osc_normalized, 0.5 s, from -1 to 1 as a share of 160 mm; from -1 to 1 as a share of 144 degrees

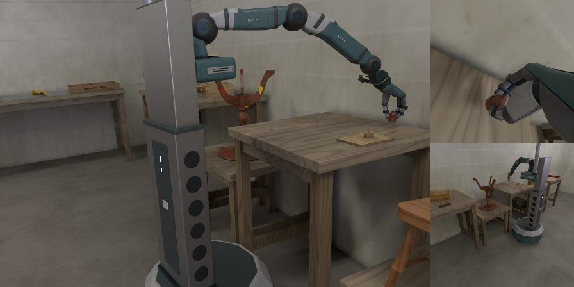R 722 -365 861, 0 0 -100, 87 -50 0, 20, tips 16 27 124, 23 63 125, 6 63 125. Base. Camera -637 -1131 1154, 52 81 -26, 83 -55 -6

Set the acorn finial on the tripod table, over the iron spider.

[-0.043, 0.148, 0.177, 0.000, 0.000, 0.009, 0.89, -0.005, 0.006, 0.000, 0.000, 0.000, 0.000, 0.000, 0.000, 0.000, 0.000, 0.000, 0.000]
